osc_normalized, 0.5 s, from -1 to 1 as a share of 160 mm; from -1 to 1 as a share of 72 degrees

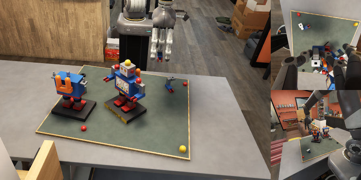R 579 137 310, 0 0 -100, 100 -6 0, 14, tips 0 -20 175, 30 95 176, 0 17 178, -30 101 174. Base. Camera 1499 43 752, -80 -1 -60, -4 100 5

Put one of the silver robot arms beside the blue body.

[0.106, -0.810, 0.149, 0.001, -0.004, -0.665, 1.00, 0.000, 0.000, 0.000, 0.000, 0.000, 0.000, 0.000, 0.000, 0.000, 0.000, 0.000, 0.000, 0.000, 0.000, 0.000]
